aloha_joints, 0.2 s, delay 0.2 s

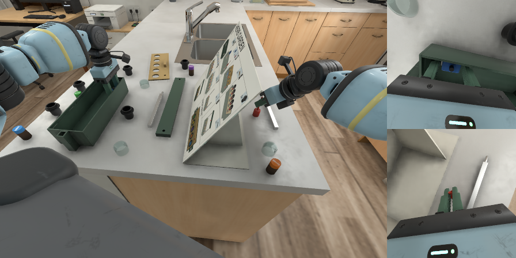R joints 112 9 -92 54 96 -52 -9, 698 24 973, 35 47 -81, 80 -60 -1, 7. L joints 114 61 -93 57 92 -88 -74, 550 574 949, 0 -1 -100, -94 -35 1, 50. Torso joints 432. Base. Head 26 47. Camera 172 35 1342, 61 30 -73, 43 -90 0
[1.997, 1.056, -1.624, 0.992, 1.613, -1.539, -1.283, 0.46, 1.959, 0.152, -1.607, 0.947, 1.676, -0.899, -0.163, 0.06, 0.432, 0.000, 0.000, 0.000, 0.449, 0.820]

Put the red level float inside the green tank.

[2.005, 1.058, -1.621, 0.997, 1.609, -1.549, -1.280, 0.46, 1.967, 0.162, -1.605, 0.967, 1.673, -0.905, -0.149, 0.00, 0.432, 0.000, 0.000, 0.000, 0.446, 0.819]
